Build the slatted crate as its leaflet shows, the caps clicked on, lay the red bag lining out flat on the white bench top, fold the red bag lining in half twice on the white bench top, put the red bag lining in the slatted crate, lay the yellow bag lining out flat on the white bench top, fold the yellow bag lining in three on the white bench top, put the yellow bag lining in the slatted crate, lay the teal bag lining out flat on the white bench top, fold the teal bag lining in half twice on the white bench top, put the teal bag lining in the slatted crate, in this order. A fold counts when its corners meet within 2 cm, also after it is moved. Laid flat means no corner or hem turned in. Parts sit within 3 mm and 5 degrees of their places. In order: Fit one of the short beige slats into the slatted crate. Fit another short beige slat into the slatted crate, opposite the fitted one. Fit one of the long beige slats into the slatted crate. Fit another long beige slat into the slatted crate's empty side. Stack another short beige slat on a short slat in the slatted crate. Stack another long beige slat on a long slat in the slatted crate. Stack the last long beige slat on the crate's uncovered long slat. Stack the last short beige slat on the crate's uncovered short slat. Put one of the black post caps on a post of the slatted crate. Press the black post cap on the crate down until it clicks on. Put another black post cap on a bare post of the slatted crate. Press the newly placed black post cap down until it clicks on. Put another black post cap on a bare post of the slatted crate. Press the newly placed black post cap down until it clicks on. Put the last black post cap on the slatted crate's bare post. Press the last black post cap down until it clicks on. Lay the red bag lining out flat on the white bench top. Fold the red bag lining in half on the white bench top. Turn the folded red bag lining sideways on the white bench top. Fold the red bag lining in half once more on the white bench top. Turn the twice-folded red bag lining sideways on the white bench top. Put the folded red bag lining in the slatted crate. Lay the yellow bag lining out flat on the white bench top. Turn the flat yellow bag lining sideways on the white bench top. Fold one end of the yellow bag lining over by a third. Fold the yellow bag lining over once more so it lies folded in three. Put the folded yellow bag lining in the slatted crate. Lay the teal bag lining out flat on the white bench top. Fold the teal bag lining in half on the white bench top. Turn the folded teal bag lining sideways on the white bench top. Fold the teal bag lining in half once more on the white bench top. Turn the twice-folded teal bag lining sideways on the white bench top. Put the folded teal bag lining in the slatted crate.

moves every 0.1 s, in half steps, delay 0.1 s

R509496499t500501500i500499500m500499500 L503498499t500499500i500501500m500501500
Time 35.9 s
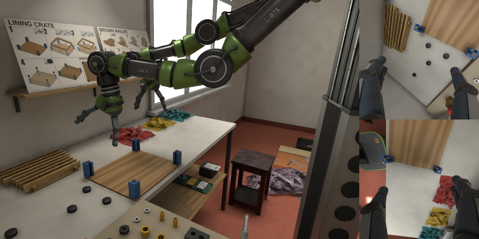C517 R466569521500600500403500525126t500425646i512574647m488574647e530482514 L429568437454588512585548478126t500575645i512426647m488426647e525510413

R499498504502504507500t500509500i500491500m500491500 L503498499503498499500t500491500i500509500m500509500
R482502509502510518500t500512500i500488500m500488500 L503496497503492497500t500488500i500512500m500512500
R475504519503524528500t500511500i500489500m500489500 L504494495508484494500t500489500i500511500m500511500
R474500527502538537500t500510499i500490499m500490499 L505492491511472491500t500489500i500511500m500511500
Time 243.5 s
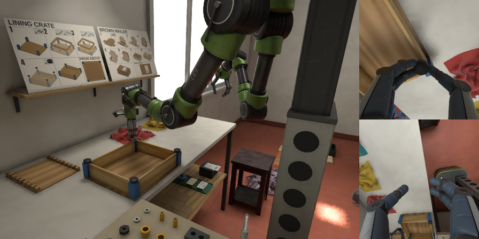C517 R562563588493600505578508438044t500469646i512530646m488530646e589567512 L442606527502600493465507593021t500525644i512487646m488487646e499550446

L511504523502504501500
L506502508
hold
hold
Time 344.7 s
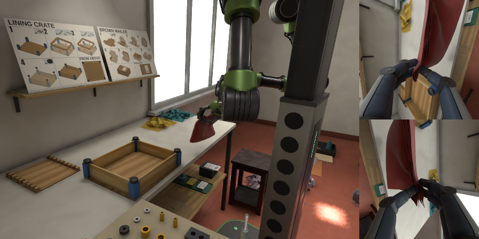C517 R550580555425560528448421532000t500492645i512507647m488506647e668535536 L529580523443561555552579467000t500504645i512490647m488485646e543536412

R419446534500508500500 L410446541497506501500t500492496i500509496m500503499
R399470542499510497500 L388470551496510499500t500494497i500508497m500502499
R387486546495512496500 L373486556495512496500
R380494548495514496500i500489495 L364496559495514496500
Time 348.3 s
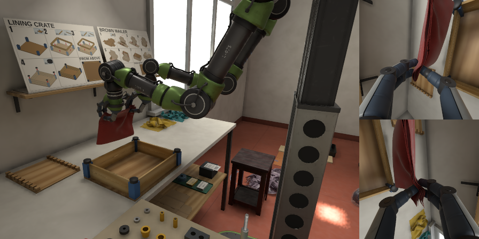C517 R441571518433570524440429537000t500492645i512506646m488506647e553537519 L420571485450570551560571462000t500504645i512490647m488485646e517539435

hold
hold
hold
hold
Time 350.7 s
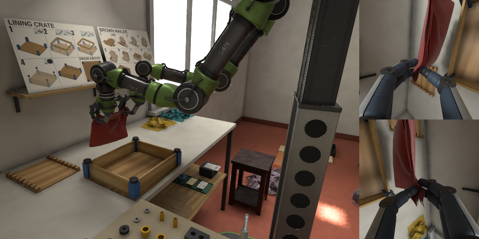C517 R432574520433571523439430538000t500492645i512506646m488506647e546533519 L411574487450571550561570462000t500504645i512490647m488485646e511536436

R494574498490500486500 L494574498490500486500t500490495i500511495m500505498
R521572488491500484500 L519570487489500483500t500488494i500512495m500506498
R547558474489500483500 L545556473489500483500t500487493i500513494m500508497
R568546462489500482500 L566544461489500483500t500489494i500512495m500506498
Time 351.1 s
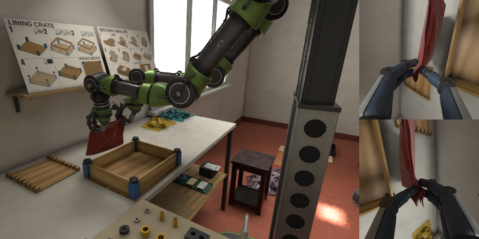C517 R430586519439577519434437541000t500492645i512506646m488506647e539528520 L410586487456577546566563459000t500504645i512490647m488485645e505532439

R577538454487500481500 L577536454489500483500t500493497i500509497m500503499
R579536455487500481500 L577536452487500481500t500492496i500510496m500504499
R574548457487500481500 L572546457487500481500t500490496i500511496m500505499
R565560463487500481500 L564558461486500478500t500488494i500512495m500506498
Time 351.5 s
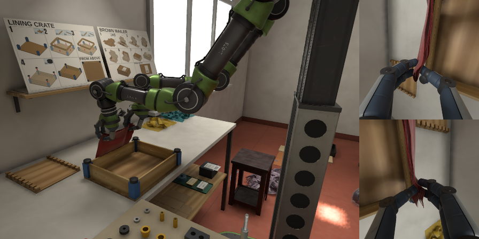C517 R442593512448584514428447545000t500492645i512506646m488506647e544532518 L422593479464584541572553455000t500504645i512490647m488485646e510536436

R560570466486500478500 L558570465486500478500t500487493i500513494m500507497
R555574468486500478500 L553574467486500478500t500492496i500510496m500504499
R554576472486500478500 L553576469486500478500t500494497i500508497m500502499
R551574473486500478500 L550574471486500478500t500493497i500509497
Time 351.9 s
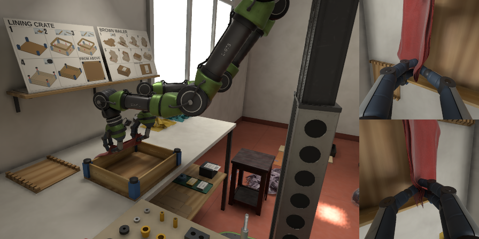C517 R452605506458590508422460549000t500492645i512506646m488506647e547534518 L431605473475590535578540452000t500504645i512490647m488485646e513537435

R549572472486500478500 L550570471486500478500t500494497i500508497
R547568474488500479500 L548568472487500481500t500492497i500509497m500504499
R544562477487500481500 L543562474487500481500t500491496i500511496m500505499
R536552481489500483500 L537554479489500483500t500489495i500512495m500506498
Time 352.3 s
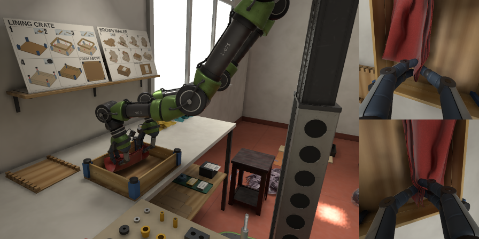C517 R460617501469595501418473551000t500492645i512506646m488506647e545532517 L439617469486595528582527449000t500504645i512490648m488485646e512537435

R529538484490498486500 L527538484490500486500t500488494i500513495m500507498
R520524490493498489500 L521524488493500489500t500486493i500514494m500508497
R515510494 L513510494i500515494m500509497
R512502496t500513494 L510500495t500488494i500513495m500507498
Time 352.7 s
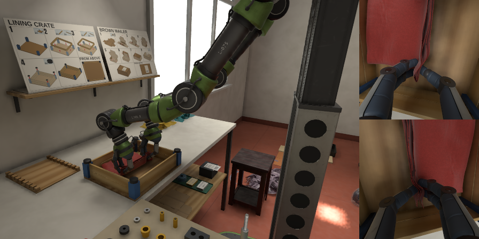C517 R464624498477597496416482552000t500492645i512506646m488506647e540529517 L444624466494597523583518448000t500503645i512490648m488485646e509535436

R511496498t500508496i500494497m500494496 L510496495t500495496i500508496m500504498
R511492498t500497499i500504499m500504499 L510492495t500506499i500499498m500499500
R512486496501500503500t500490501i500511500m500511500 L510486495501500503500t500514501i500493499m500497501
R513478494503500505500t500488501i500512500m500512500 L513478494503500505500t500515501i500491499m500496501
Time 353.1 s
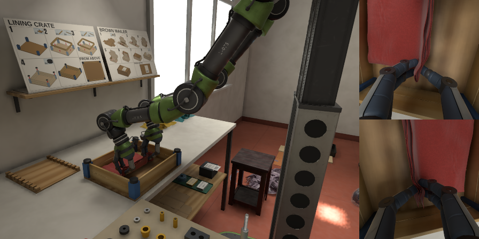C517 R465624498477597496416483552000t500491644i512508646m488508646e541530517 L445624465494597523584517448002t500506644i512490647m488485645e510536436

R518460491506500513500 L518460491507500511500t500512501i500492500
R521440488513500519500t500496500m500505500 L522440491513500519500t500505500i500496500
R523418489518500529500t500499500i500501500m500501500 L523418489518500529500
R520408490522500535500 L523408489522500535500
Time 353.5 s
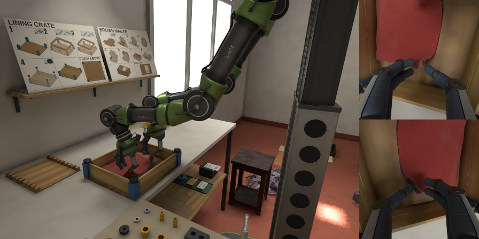C517 R467617496470596500418475551021t500480645i512518646m488518646e551536516 L447617464487595527582525449021t500520645i512482646m488482646e518540432

R518416491520500534500 L518416491520500534500
R512434496516502527500 L513434494516500527500
R507460498509502516500 L507460498511500517500
L502480501506500508500
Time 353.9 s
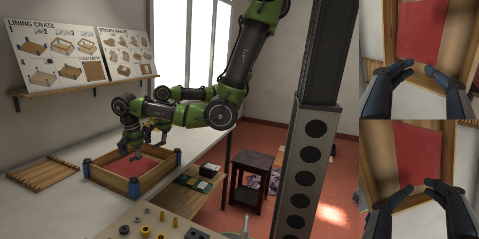C517 R470604495454588510424455547021t500480645i512518646m488518646e565543516 L449604462471588537576545453021t500520645i512482646m488482646e534546426

R500494500501500503500
hold
hold
hold
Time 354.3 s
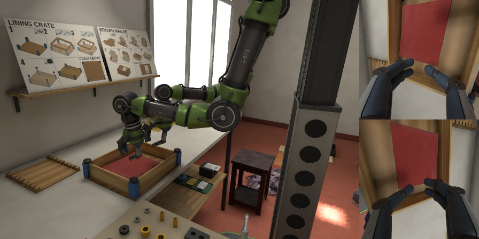C517 R469603495453587511425453547021t500480645i512518646m488518646e567543516 L449603463469587538575547453021t500520645i512482646m488482646e536546426

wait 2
R504500501
hold
L504498499
L504498499
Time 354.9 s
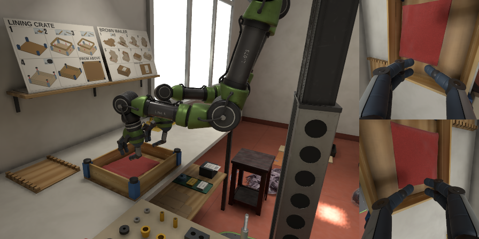C517 R469603495453587511425453547021t500480645i512518646m488518646e567543516 L449603462469587538575547453021t500520645i512482646m488482646e536546426

hold
hold
hold
R501498511496506499500 L500498506499494496500t500502500i500498500m500498500
R497496522492514497500 L497498514501486492500
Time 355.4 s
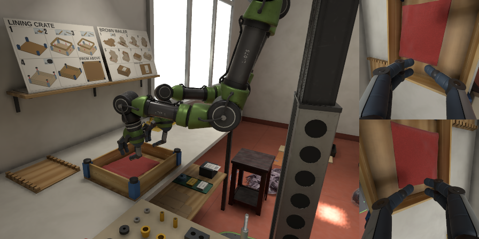C517 R470603495453587511425453547021t500480645i512518646m488518646e567543516 L449603462469587538575547453021t500520645i512482646m488482646e536546426

R489494545485530493500 L489496526503470486500
R482494566480544491500 L479494537506456481500
R477494585475556487500 L475494549506442475500
R475494597471564486500 L472494556508434469500
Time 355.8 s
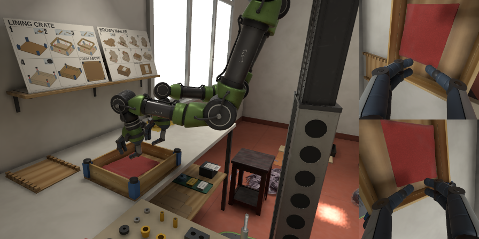C517 R468602501457589511431459560021t500480645i512518646m488518646e566543518 L447602465470589535583542465024t500521645i512480646m488480646e532545427

R474492601472568484500 L479494554505430466500
R472490602474572485500 L486494552504430463500
R473492603478574484500 L489494551501430465500
R473492603480574485500 L488494553501428466500
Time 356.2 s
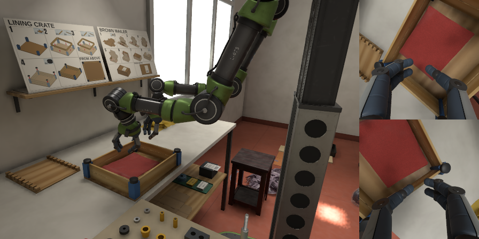C517 R464602517469594511456476586021t500480645i512518646m488518646e560541523 L443602474474593527596526501024t500521645i512480646m488480646e523542431

R473492603482574485500 L484494554500426470500
R473492603484574484500 L482492553499426472500
R473492605486576485500 L481492555498424476500
R473492605491576484500 L481494555497424478500
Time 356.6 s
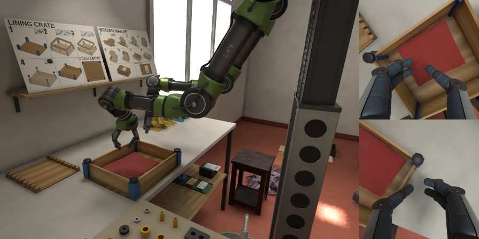C517 R459601536484598510499490599021t500480645i512518646m488518646e551536532 L440601484483597517589508545025t500521645i512480646m488480646e514538436

R473492603492576485500 L479494554496424480500
R472492600495576484500 L479494554496424482500
R474492597497572484500 L479494554493422483500
R476492589501566485500 L479494554492422485500
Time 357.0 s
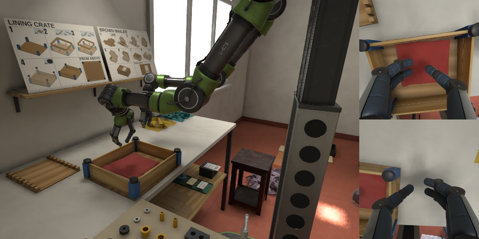C517 R455600551496599509536492593021t500480645i512518646m488518646e546531538 L437601492488599509566501575025t500521645i512480646m488480646e511535439

R482494572502554488500 L481494555490422486500
R488494553503540492500 L479494554489422488500
R494496530 L481494555489422490500
L480494552487424494500
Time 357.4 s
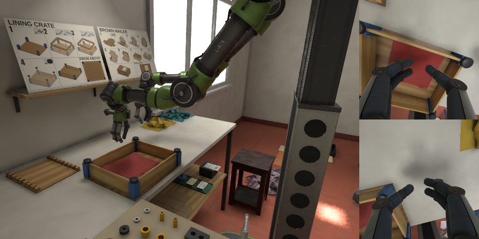C517 R451599565508599509565488575021t500480645i512518646m488518646e538524544 L433600502496600498522502597025t500521645i512480646m488480646e507531446

L483494551487428495500
L484492547488434498500
L487494538490446499500
L491496527494462500500
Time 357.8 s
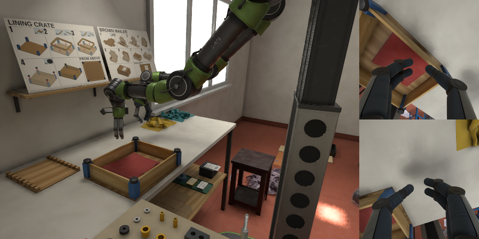C517 R451599566508599509567488574021t500480645i512518646m488518646e538524544 L430599510502600490483510598025t500522645i512480646m488480646e504527453

L495496515496478501500
hold
hold
hold
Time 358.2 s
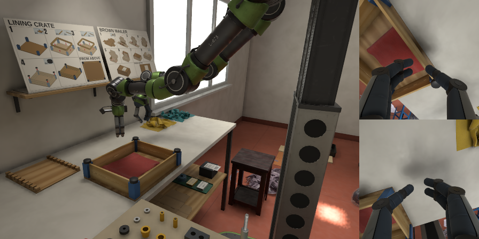C517 R451599566508599509567488574021t500480645i512518646m488518646e538524544 L429599513503599488470512595025t500522645i512480646m488480646e503525455

R503498499500502500500
hold
hold
hold
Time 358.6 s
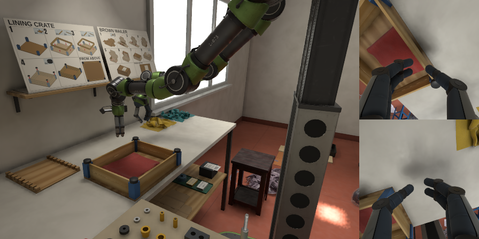C517 R451599566508599509567488573021t500480645i512518646m488518646e538524544 L429599513503599488470512595025t500522645i512480646m488480646e503525455

hold
hold
R503496497 L502498494
hold
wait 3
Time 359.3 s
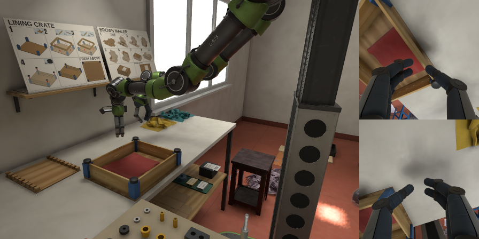C517 R451599566508599509567488573021t500480645i512518646m488518646e538524544 L429599512503599488470512595025t500522645i512480646m488480646e503525455

B500498499
B501490497
B502480494
B503469491
B503459487
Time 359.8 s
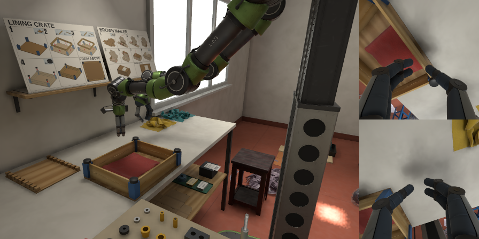C517 R452599569508599509568487572021t500480645i512518646m488518646e540524548 L430599516503599489471512595025t500522645i512480646m488480646e504525459

B504450484
R505498504 B504444482
B504440481
B504438480
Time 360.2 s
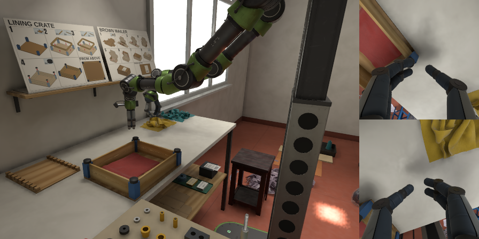C517 R466599600509599508572488569021t500480645i512518646m488518646e554524577 L441599548503599488476512596025t500522645i512480646m488480646e513525490

B505437480
B505439480
B504442482
B503448483
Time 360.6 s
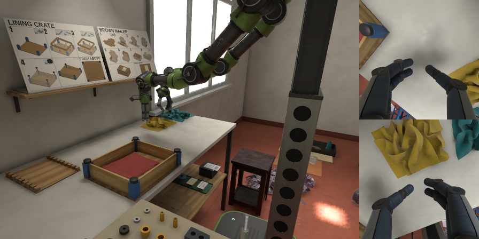C517 R483599633509599508575488565021t500480645i512518646m488518646e569524604 L455599582502599488481512597025t500522645i512480646m488480646e523525520

B503454485
B503463488
B503472491
B502483494
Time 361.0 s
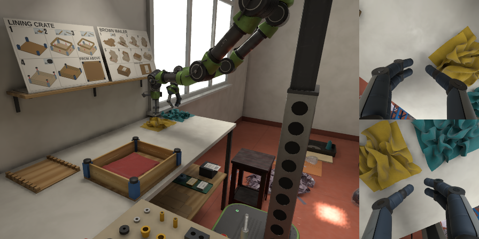C517 R497599655509599507578488561021t500480645i512518646m488518646e580524620 L466599606501599487485513598025t500522645i512480646m488480646e531525538

hold
hold
hold
hold
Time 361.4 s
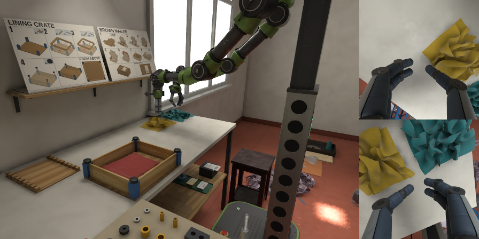C517 R498599658510599507578488561021t500480645i512518646m488518646e581524622 L467599609501599488486512598025t500522645i512480646m488480646e532525540

hold
hold
hold
L503498499
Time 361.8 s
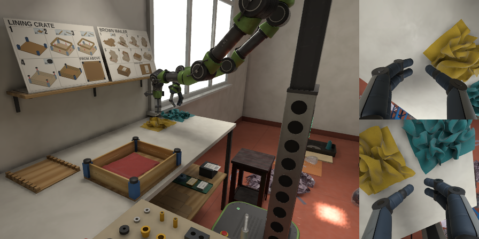C517 R498599658510599507578488561021t500480645i512518646m488518646e581524622 L467599609501599488486512598025t500522645i512480646m488480646e532525540

hold
hold
hold
hold
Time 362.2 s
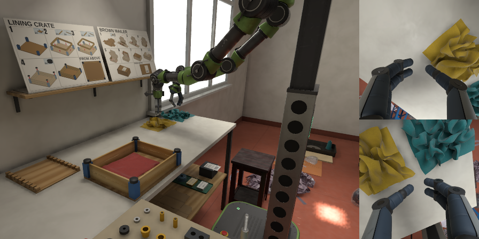C517 R498599658510599507578488561021t500480645i512518646m488518646e581524622 L467599609501599488486512598025t500522645i512480646m488480646e532525540

hold
R503500499 L503500499
R503508499e495504503 L503508499e494504504
R503522499e495520503 L503524499e494520504
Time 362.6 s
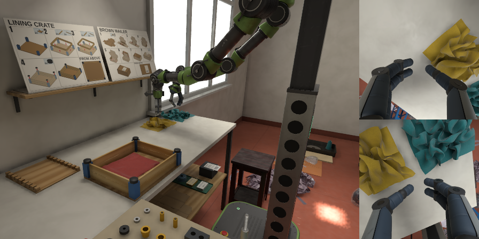C517 R498599658510599507578488561021t500480645i512518646m488518646e581524622 L468599609501599488486512598025t500522645i512480646m488480646e532525540

R503542499e494536504 L501542496e494536504
R503558499e492544504 L501558498e494544506
R501564498e492546506 L501564498e494548506
R501562498e492548504 L503562499e494548504
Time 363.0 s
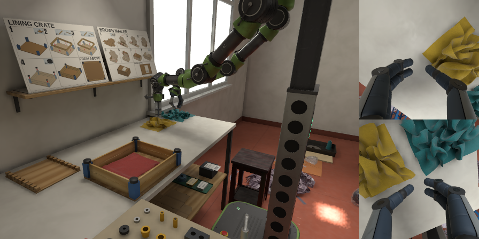C517 R498606658510599507578488561021t500480645i512518646m488518646e581532622 L468607609501599488486512598025t500522645i512480646m488480646e531532540

R501556496e494548504 L503556499e494550504
R503552497e495550503 L503552497e497550503
R503548497e495550503 L503550497e497550503
R503542499e497550503 L503544497e497550503
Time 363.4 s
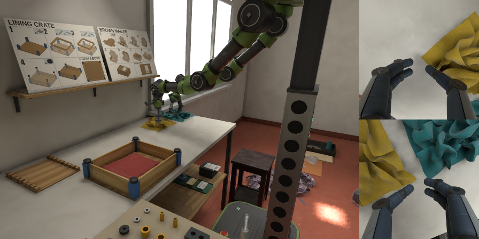C517 R498615658510599507578488561021t500480645i512518646m488518646e580538622 L468616609501599488486512598025t500522645i512480646m488480646e531539540

R503530499e497544501 L501530498e497544501
hold
R503504499
hold
